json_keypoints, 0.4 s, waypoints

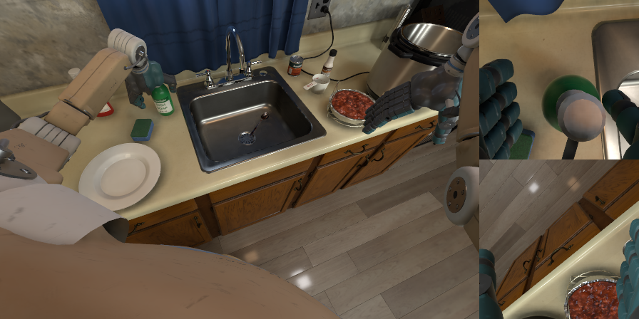R 662 -241 1108, 0 0 -100, 0 100 0, 156, tips 0 -96 181, 43 93 184, 14 93 184, -14 93 184, -43 93 184. L 572 621 1023, 35 29 -89, 66 -75 1, 106, tips 0 68 181, 43 -63 184, 14 -63 184, -14 -63 184, -43 -63 184. Camera 87 33 1554, 51 23 -83, 41 -91 0
{"right": {"points": [661.9, -240.7, 1227.6, 661.8, -329.3, 1107.9, 661.6, -152.9, 1107.3], "thumb": [0.0, -95.8, 180.6], "index": [42.7, 92.9, 183.7], "middle": [14.2, 92.9, 183.7], "ring": [-14.2, 92.9, 183.7], "little": [-42.7, 92.9, 183.7]}, "left": {"points": [529.5, 585.5, 1130.0, 613.1, 573.3, 1024.1, 530.7, 668.1, 1022.7], "thumb": [0.0, 68.0, 180.6], "index": [42.7, -63.4, 183.9], "middle": [14.2, -63.4, 183.9], "ring": [-14.2, -63.4, 183.9], "little": [-42.7, -63.4, 183.9]}}

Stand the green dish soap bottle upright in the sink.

{"right": {"points": [662.2, -240.8, 1227.7, 662.1, -329.2, 1107.9, 662.0, -152.8, 1107.5]}, "left": {"points": [529.1, 586.0, 1129.1, 604.9, 582.6, 1023.0, 538.3, 660.2, 1022.2], "thumb": [0.0, 64.7, 180.6], "index": [42.7, -45.7, 183.9], "middle": [14.2, -45.7, 183.9], "ring": [-14.2, -45.7, 183.9], "little": [-42.7, -45.7, 183.9]}}
